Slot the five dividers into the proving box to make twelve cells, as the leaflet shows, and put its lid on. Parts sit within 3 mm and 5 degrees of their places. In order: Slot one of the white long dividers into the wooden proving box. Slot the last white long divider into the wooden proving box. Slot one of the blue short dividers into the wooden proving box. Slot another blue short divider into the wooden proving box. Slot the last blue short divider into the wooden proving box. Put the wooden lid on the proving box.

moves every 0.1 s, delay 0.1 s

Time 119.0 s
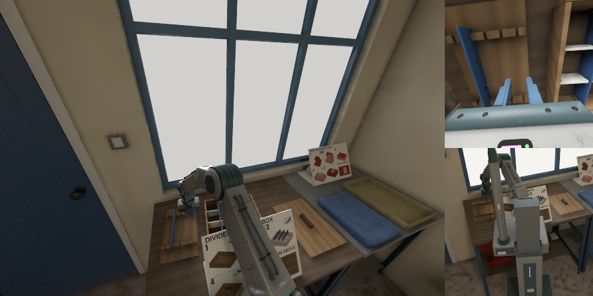C528 R449686386500600499598500521027e499576335

R444503487
R455506489
R470507493
R486505497
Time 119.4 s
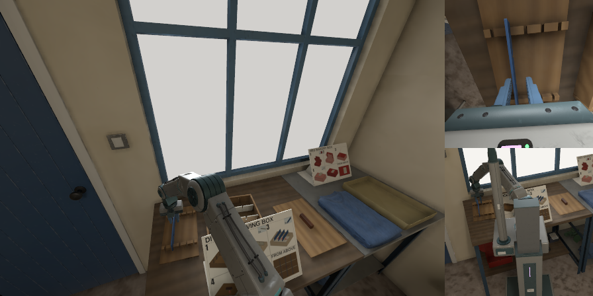C528 R431688382500600499598500522027e488584333

R495502499
hold
hold
hold
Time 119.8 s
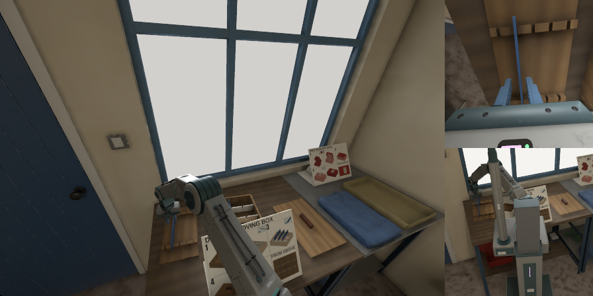C528 R430689381500600499598500522027e487584333

R501507500
R501514500e502507504
R502521499
R501522500
R501521500
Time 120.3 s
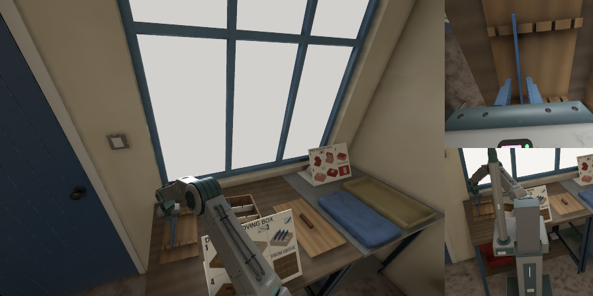C528 R430695381500600499598500522027e486589335

R500515500
R501509500
hold
R500500500
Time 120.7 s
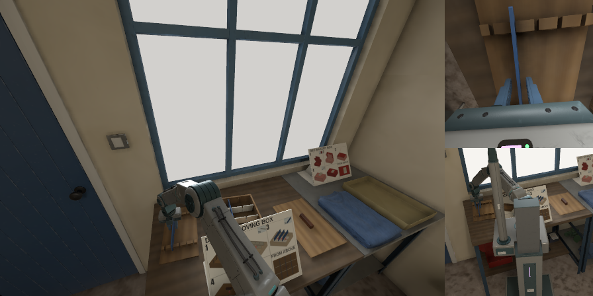C528 R430701381500600499598500522027e485591335

hold
hold
R500500500500500500473
hold
hold
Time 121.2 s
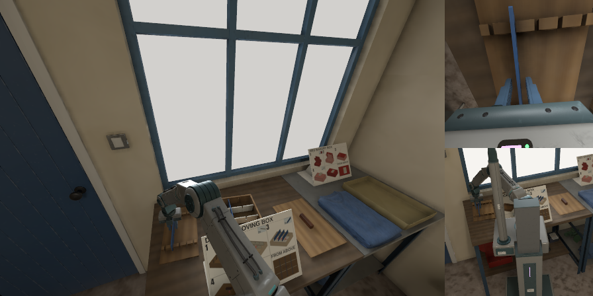C528 R430701381500600499598500522004e485591335

hold
R500493500
R500480500
R502465500
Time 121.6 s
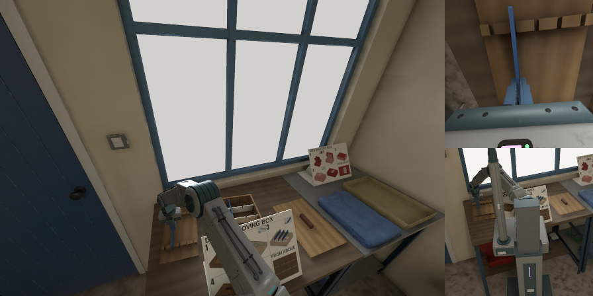C528 R430699381500600499598500522005e486591335

R506454501
R519456504
R536469508
R549484511
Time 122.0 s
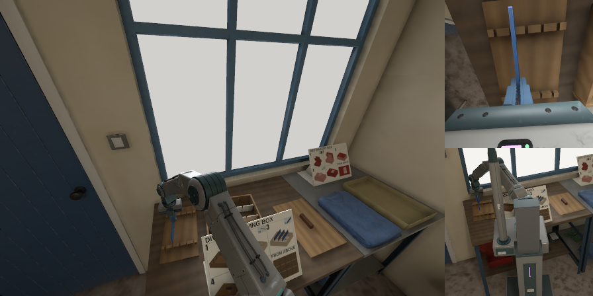C528 R437682383500600500598500522005e493577333

R554494512
R555498512
R555500512500501500500
R555499513
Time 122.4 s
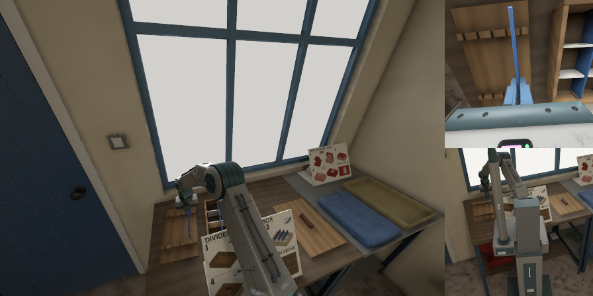C528 R459680388499600500598501522005e506570334

R555500512
R555499512e534492505
R555500512
R555499513500501500500
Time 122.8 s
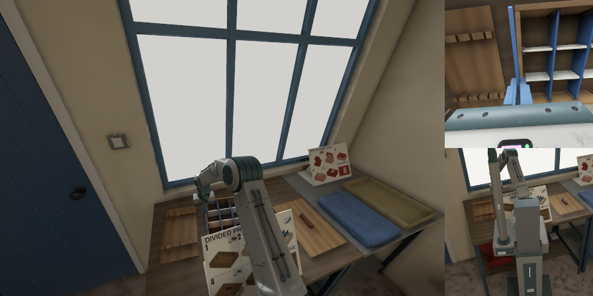C528 R481680393499600500598501521005e519566336

R555500512
R554500512
R555500512
R555500512
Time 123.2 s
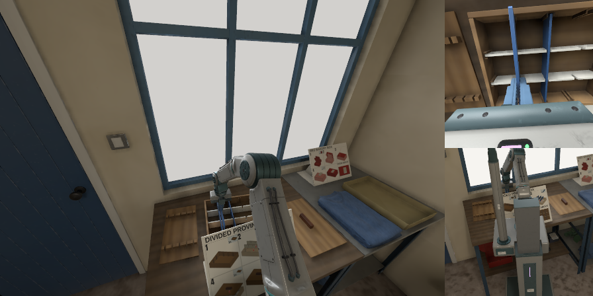C528 R502680399499600500598501521005e531565338

R555500512500501500500
R554501512
R554502512
R547506510
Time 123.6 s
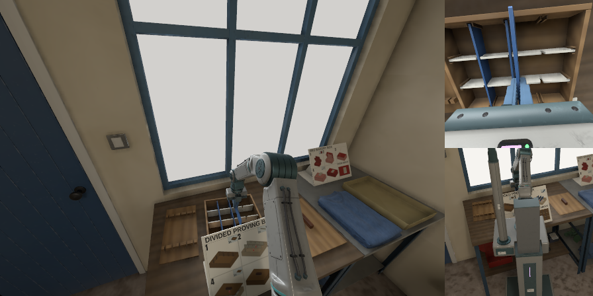C528 R524680404499600500598501520005e543566339

R533511507
R517511504
hold
hold
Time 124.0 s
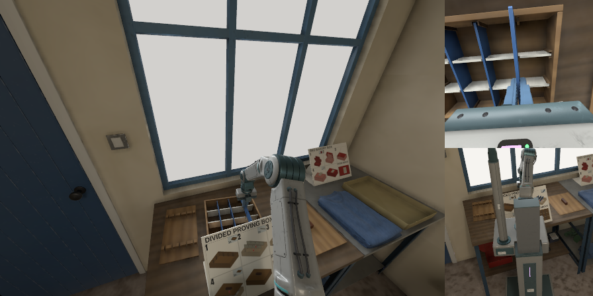C528 R533684406499600499598501520005e547569340

hold
hold
R500500500500501500500
R500501500
R500504500
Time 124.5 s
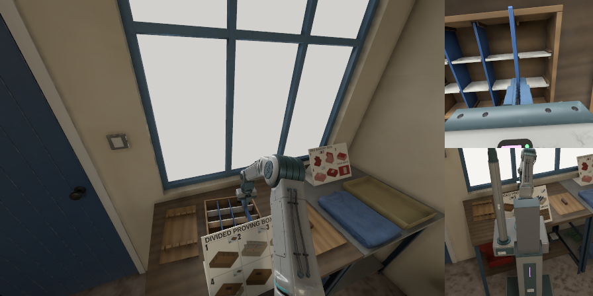C528 R533684406499600500598501519005e547569340

R500506500
R500508500
R500509500
R500511500
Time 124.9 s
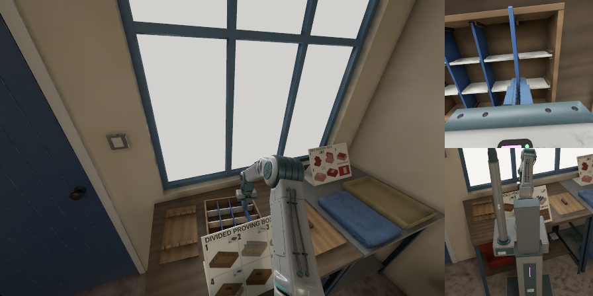C528 R533687406499600500598501519005e547570341

R500513500
R501516500
R500519500
R500520500
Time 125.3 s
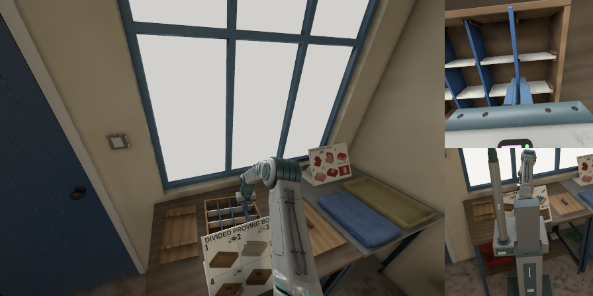C528 R533691406499600499598501519005e547573343

R500520500
R500516500
R500512500
R500506500
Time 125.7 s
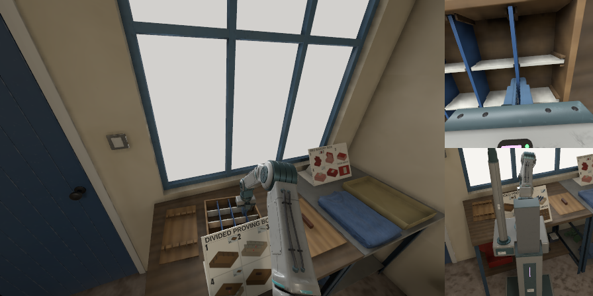C528 R533700406499600500598501519005e546579346

hold
hold
R500500499500500500540
R500499499500500500540
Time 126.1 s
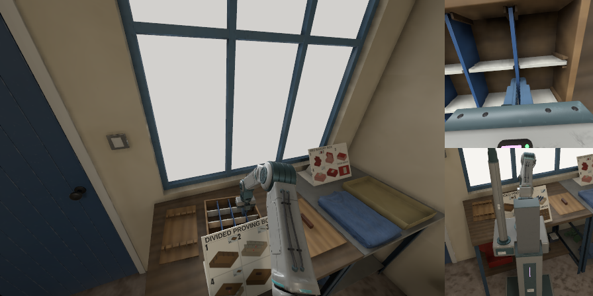C528 R533700406499600499598501519015e546579346

R500498500500500500533
R500495500
R500485500
R503474501e505485491
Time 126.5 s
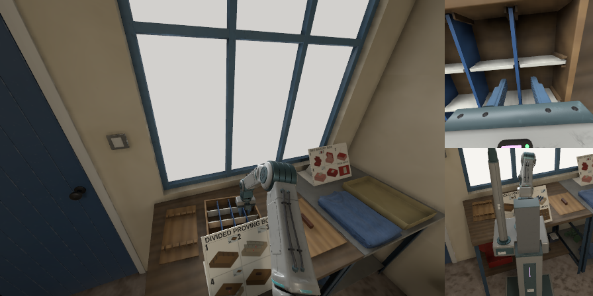C528 R533698406499600499598501519045e546577345

R515469506500499500500e513486490
R531472512
R544481517500498500500
R550490517500498500500
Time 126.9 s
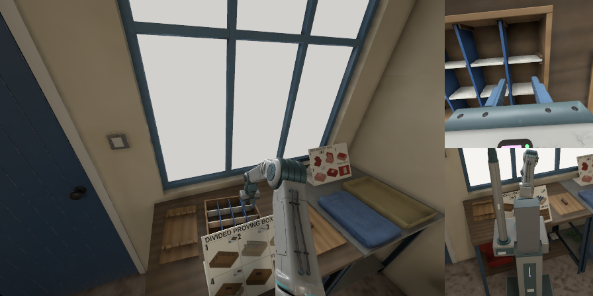C528 R543687410499600500598501520048e553573342

R552497514500498500500
R554499511500498500500
R555500506500498500500
R555500503500498499500
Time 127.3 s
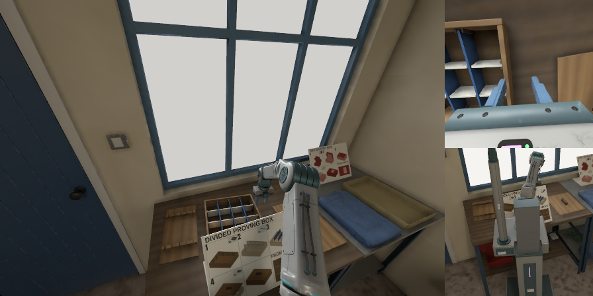C528 R562686415499600499597501523048e561577343

R555500499500498499500
R554500496500498500500
R554500491500498500500
R553500487500497500500
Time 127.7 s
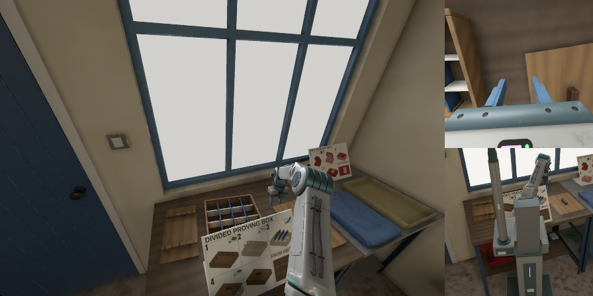C528 R587686414499600499597501526048e575582340

R552500483
R551500480501498500500
R550501476501498500500
R548501473500498500500e528500481
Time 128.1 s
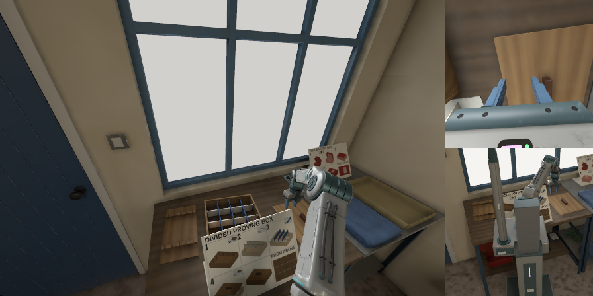C528 R608686407499600500596501529048e586583334

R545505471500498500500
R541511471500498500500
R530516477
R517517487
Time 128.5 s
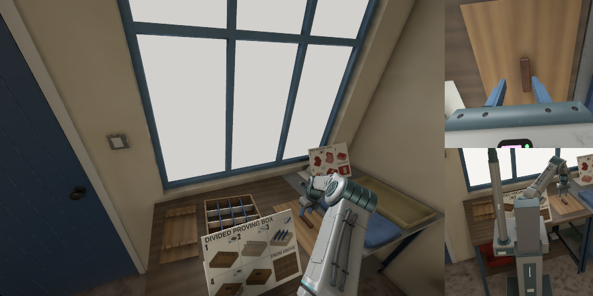C528 R624690396499600500595501532048e595584328

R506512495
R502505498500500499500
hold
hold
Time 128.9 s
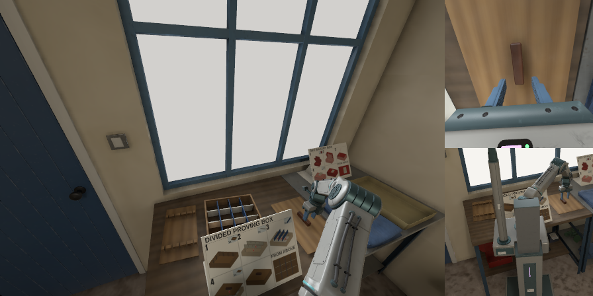C528 R626693395500600500595500532048e596586328

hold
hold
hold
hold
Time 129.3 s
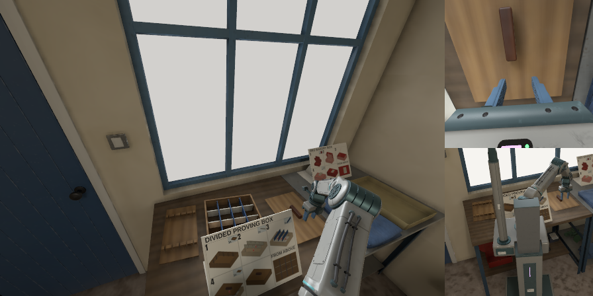C528 R626693395500600500595500532048e596586328

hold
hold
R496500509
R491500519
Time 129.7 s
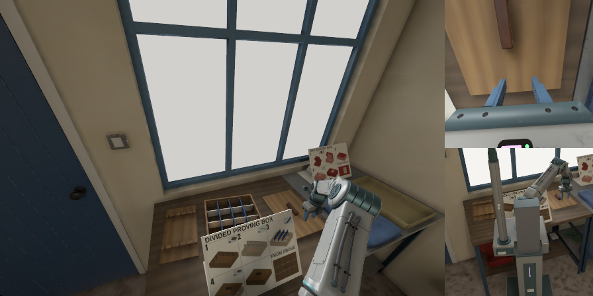C528 R625693396500600500595500532048e596586329

R486501529
R484501533
R483500536500499500500
R484500536
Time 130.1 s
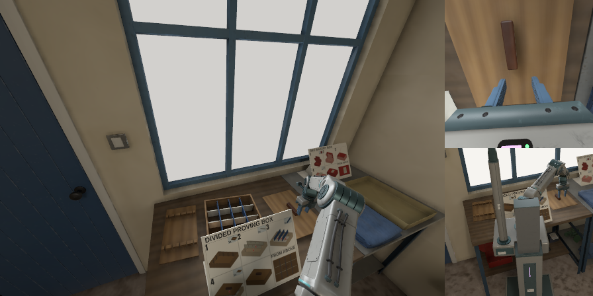C528 R619693408500600500595500532048e591594336

R487500529
R491500520
R495500510
R498500504
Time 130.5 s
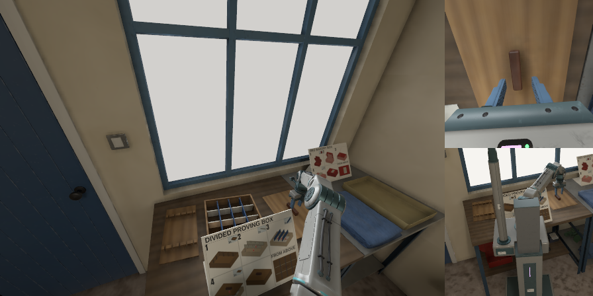C528 R615693417500600500595500532048e587600340

hold
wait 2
R499500501
R497500503
R496500504
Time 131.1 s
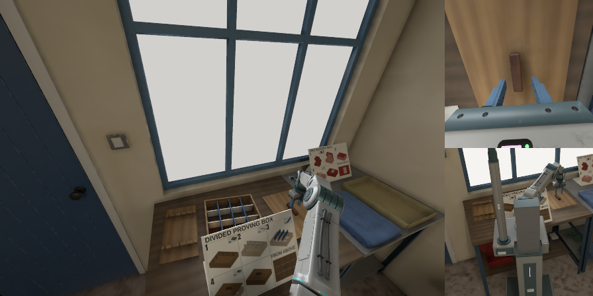C528 R615693417500600500595500532048e587601341

R496499503
hold
hold
hold
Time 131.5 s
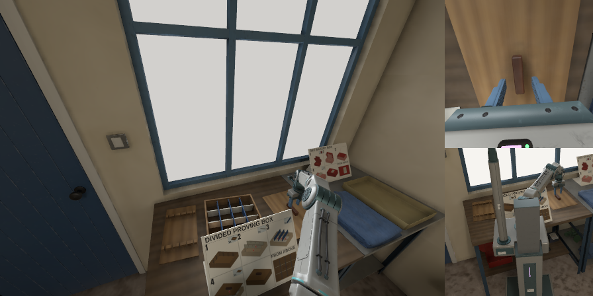C528 R613693418500600500595500532048e586602342

R500507500
R500514500
R500521500
R500522500
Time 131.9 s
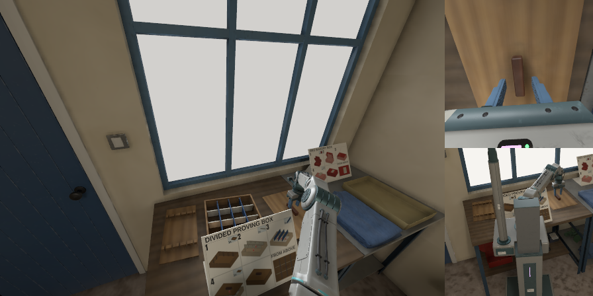C528 R614698418500600500595500532048e586605342

R500521500
R500516500
hold
R500502500
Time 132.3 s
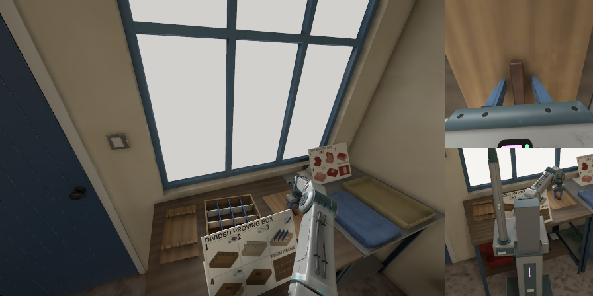C528 R614705418500600500595500532048e586609343

hold
hold
R500500500500500501460
R500500500500500501460
R500500500500500500460
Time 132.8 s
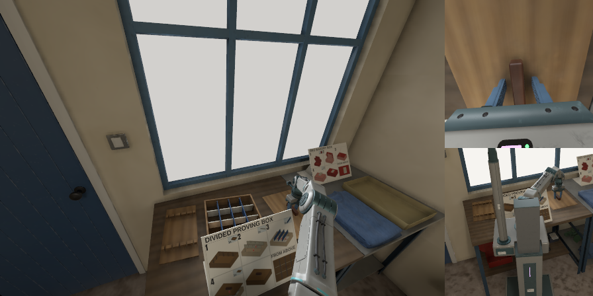C528 R614704418499600500595501532047e586610343

R500500500500500500478
R500498500500500500500
R500487500
R499472500
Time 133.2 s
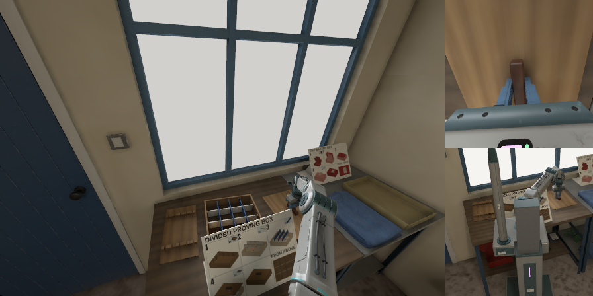C528 R614704418499600500595501532022e586609343

R498454501
R493447502500498500500
R478455508500491500500
R461469514500485500500
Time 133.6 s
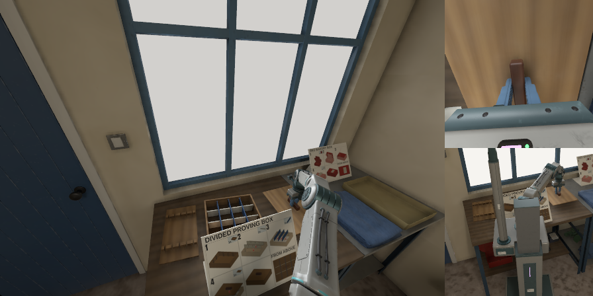C528 R612688419499600500594501534022e584597341

R450485515500482500500
R449492514500481500500
R450497510500480500500e484493506
R450497508500481500500e485493506
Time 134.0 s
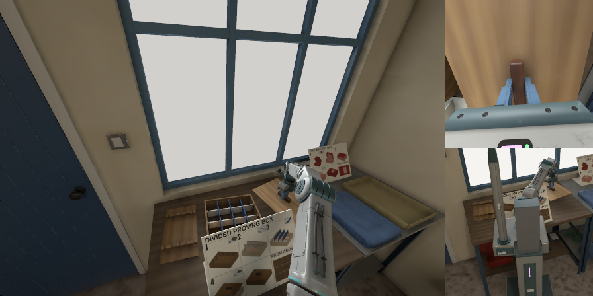C528 R593682424500600500582501557022e576592344

R451499505500481500500e484491504
R451498503500481501500
R452499500500481501500
R452498497500481500500
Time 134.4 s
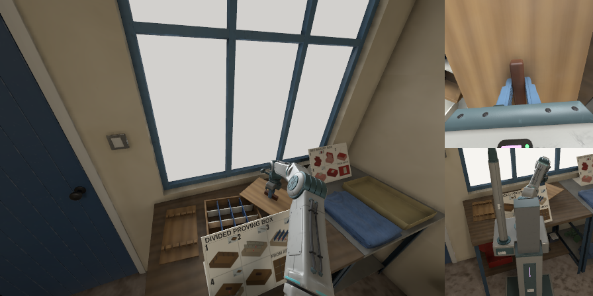C528 R575682426500600499566501575022e571590345

R452499494500481500500
R452498492500480500500
R453498489500480501500
R454498486500481500500
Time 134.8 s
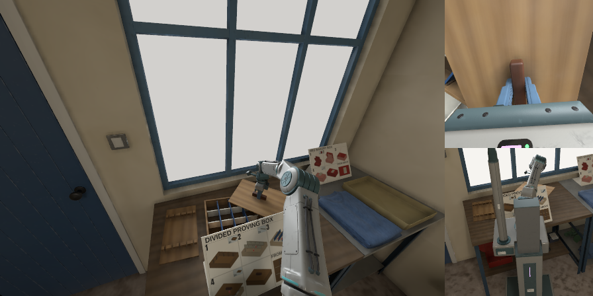C528 R553682423500600499539501592022e563583345

R454498483500481500500
R453498481500481500500
R455498478500481500500
R455499476500481500500
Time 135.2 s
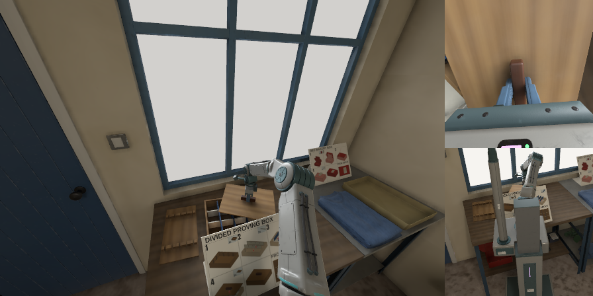C528 R535682416500600500513500599022e556577344

R455501472499481500500
R457503472499481500500
R468507477500486500500
R480509484500491500500
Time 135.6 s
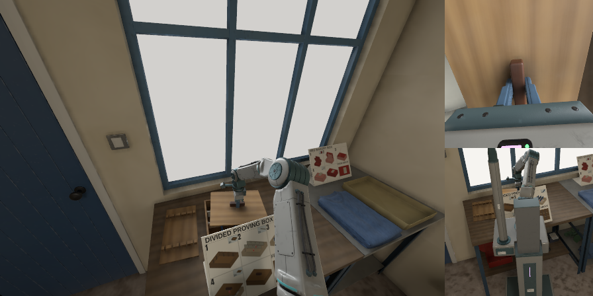C528 R520683407501600499490501599022e552574343

R492507492
hold
R500498500500500501500
hold
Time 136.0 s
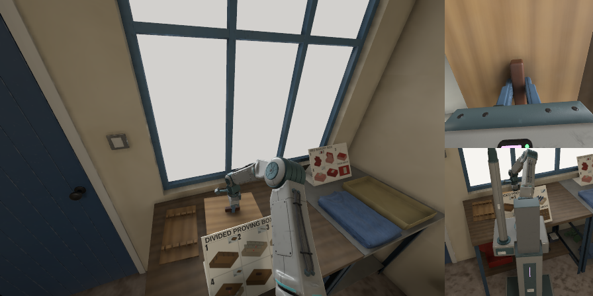C528 R514686402501600499482501598022e550573343

hold
R501499500
R501500500
R501501500
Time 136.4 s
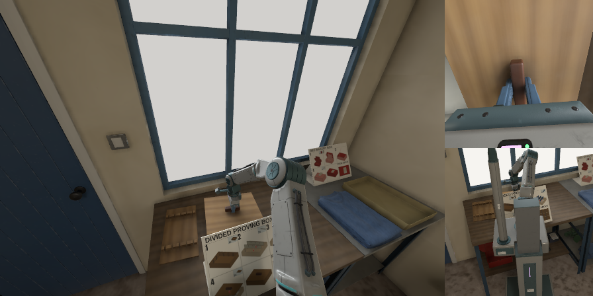C528 R514686402500600499481501598022e550573343

R500503500
R499504500
R500505500
R500504500
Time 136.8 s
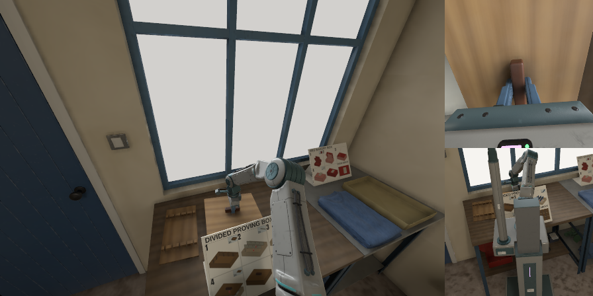C528 R514688402500600500481500598022e550575344

R500504500
R500503500
R500503499
hold
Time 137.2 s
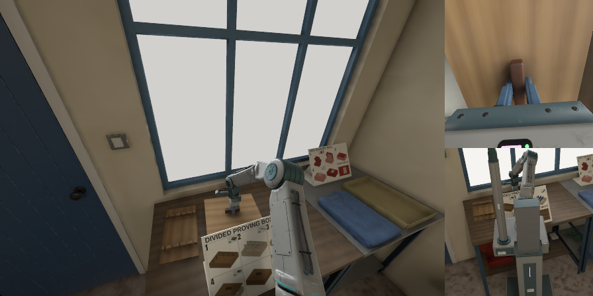C528 R514689403500600500481500598022e549575344

hold
R500499500500500500500
hold
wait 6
R500500500500500500538
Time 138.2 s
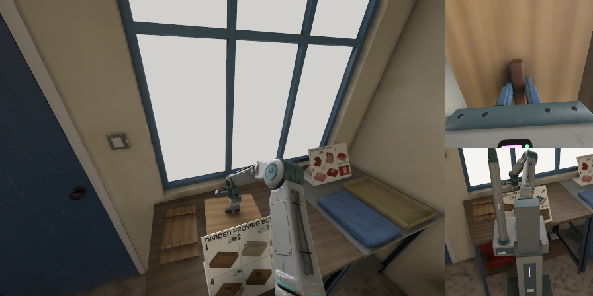C528 R514689403500600500481500598022e549575344

hold
hold
hold
R500498499
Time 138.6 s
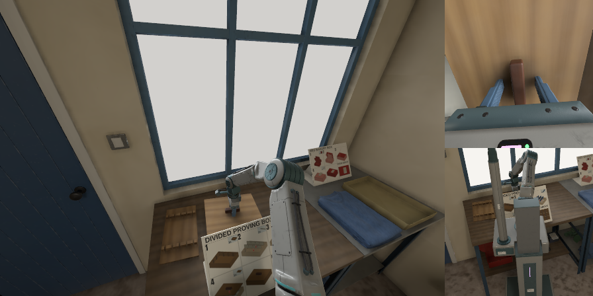C528 R514689403500600500481500598060e549575344

R500491499499499500500
R500482499
R501468498
R501458495
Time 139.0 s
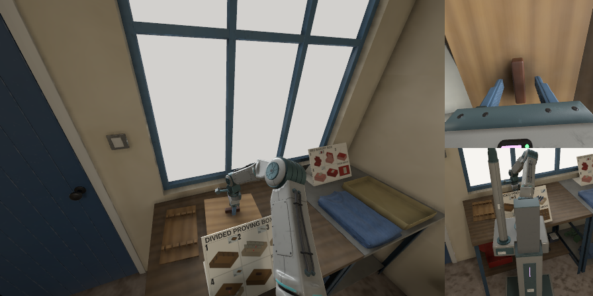C528 R514683402500600499481500598060e550571341

R501454488
R502457480
R504462472
R504469466
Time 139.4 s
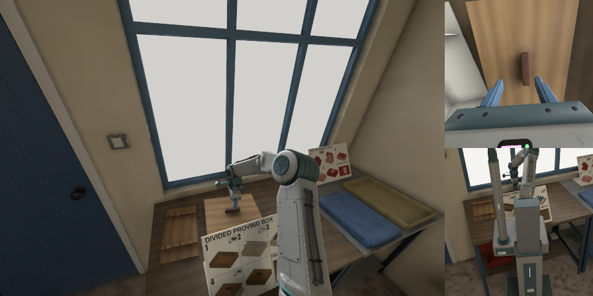C528 R515665395500600500480500598060e552558331

R504479468
R503487476
R502494488
hold
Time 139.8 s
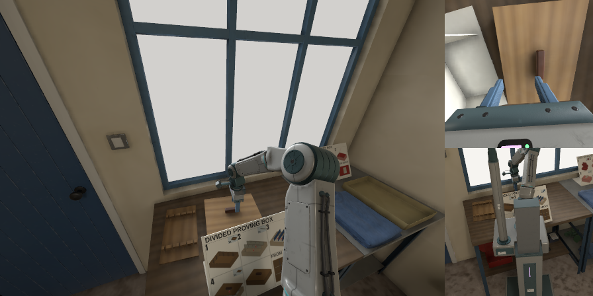C528 R517659386500600500480500598060e552551323

hold
hold
hold
hold
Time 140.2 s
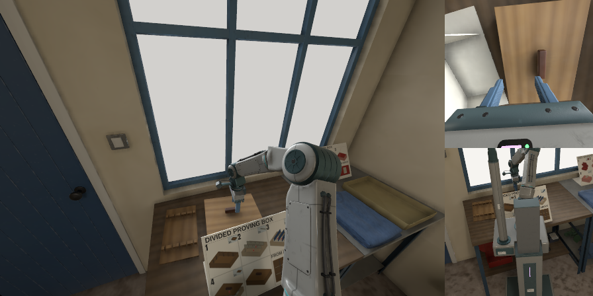C528 R517659385500600499480501598060e553550323

hold
hold
hold
hold
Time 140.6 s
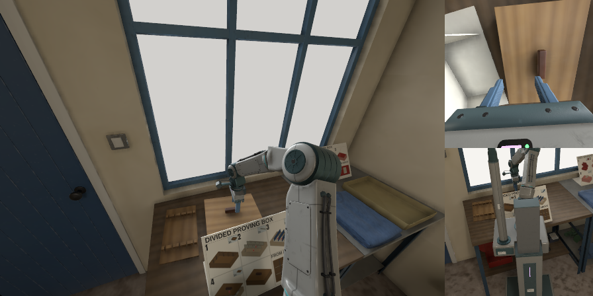C528 R517659385500600499480501598060e553551323

hold
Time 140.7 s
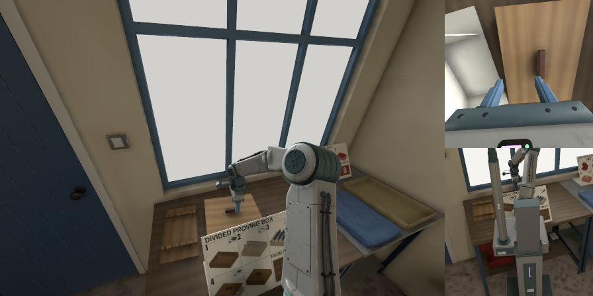C528 R517659385500600499480501598060e553551323

hold
hold
hold
hold
R500500499
done
